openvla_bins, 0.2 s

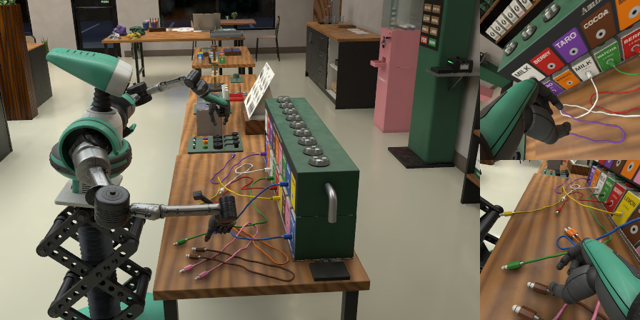R -101 247 1641, -42 78 47, 28 -38 88, 14, tips 15 27 124, 15 67 125, 6 43 74, -10 40 66, -22 39 60. L -88 -163 2149, 3 94 35, -98 10 -19, 13, tips 15 -27 124, 15 -67 125, 7 -43 74, -10 -41 66, -21 -39 60. Base. Camera 875, -2 -93 -36

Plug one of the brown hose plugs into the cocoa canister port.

116 146 128 126 126 126 37 128 128 128 128 128 128 128 128 128 128 128 128 128 128 128 128 128 128 128 128 128 35 128 128 128 128 128 128 128 128 128 128 128 128 128 128 128 128 128 128
